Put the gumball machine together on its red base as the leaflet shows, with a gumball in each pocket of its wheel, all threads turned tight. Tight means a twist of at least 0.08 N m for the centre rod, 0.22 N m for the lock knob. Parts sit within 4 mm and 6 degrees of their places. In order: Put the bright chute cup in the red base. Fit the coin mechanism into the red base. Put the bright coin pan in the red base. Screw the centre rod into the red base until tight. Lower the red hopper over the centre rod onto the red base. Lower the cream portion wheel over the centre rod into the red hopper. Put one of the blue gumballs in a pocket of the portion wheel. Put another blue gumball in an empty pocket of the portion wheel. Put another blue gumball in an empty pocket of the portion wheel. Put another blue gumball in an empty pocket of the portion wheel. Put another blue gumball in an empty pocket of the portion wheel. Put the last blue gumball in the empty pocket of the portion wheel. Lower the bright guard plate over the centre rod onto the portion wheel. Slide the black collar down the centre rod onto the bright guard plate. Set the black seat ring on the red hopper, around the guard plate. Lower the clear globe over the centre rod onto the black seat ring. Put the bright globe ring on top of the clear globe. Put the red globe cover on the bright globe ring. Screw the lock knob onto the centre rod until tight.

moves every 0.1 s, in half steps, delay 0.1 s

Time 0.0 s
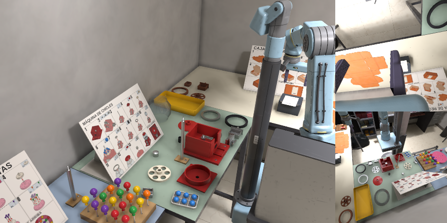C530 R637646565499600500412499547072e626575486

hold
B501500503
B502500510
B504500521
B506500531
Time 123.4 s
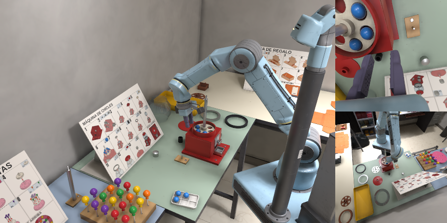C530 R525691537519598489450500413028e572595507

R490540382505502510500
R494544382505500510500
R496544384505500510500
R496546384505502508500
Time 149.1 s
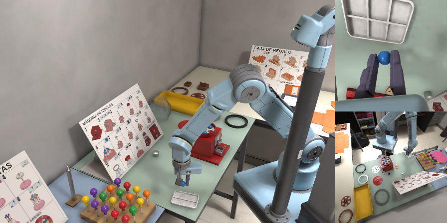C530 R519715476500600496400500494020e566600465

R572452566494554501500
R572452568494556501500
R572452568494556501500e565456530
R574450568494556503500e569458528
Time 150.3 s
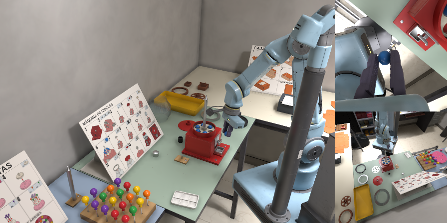C530 R566684521483598493465501594020e615573488

R531484600501556506500
R496508587500550504500
R468528571502544504500
R449542555502542504500
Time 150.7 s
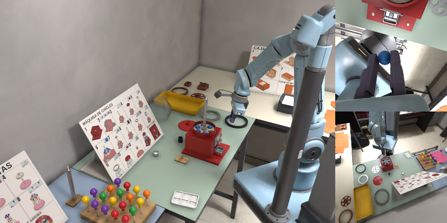C530 R573681541478598500506502600020e614574491

R433550534503546506500e383542498
R423550513505546506500e396542487
R433538496504536504500
R459520490502524504500
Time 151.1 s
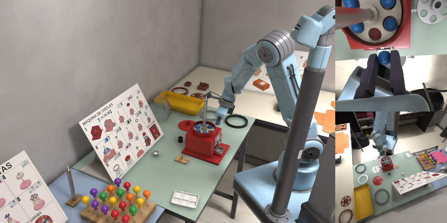C530 R559691549477597509540501591020e588582490

R479510492
hold
hold
hold
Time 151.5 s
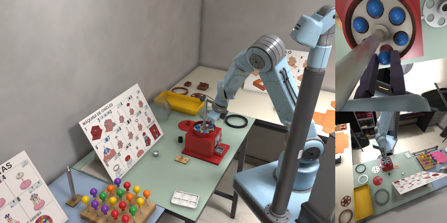C530 R554694547476596513550501587020e583585488

R500508498
R500518500
R500522500
R500520500
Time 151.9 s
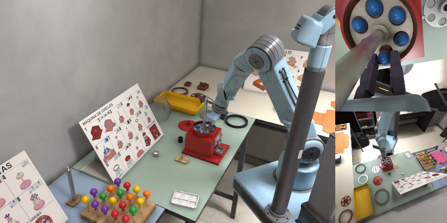C530 R554695547476596512550501587020e582586489

R500516500
R500512500
R500506500
R500502500
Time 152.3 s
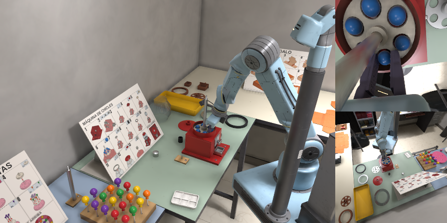C530 R554699547476596512550501587020e580587491

hold
hold
R500500500500500498510
R500500500500500500505
hold
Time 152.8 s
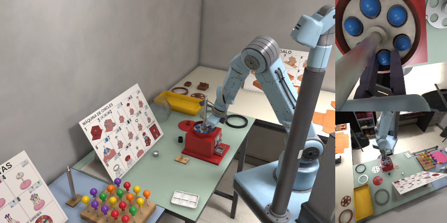C530 R554699547477597512550501587023e580587491

hold
hold
hold
R500500500500496500500
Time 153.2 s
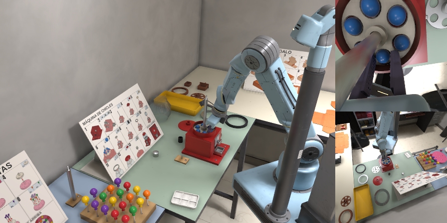C530 R554699547476596512550501587025e580587491

R500500502500492500500
R498500504500492500500
R498500502500492500500
R500502502500490500500
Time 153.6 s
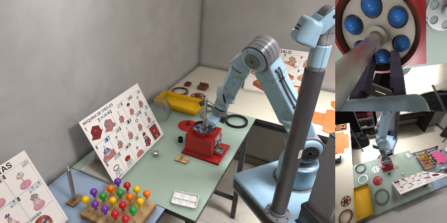C530 R554699548476596511546501589025e580587493

R502502502500492500500
R500500502500496500500
hold
hold
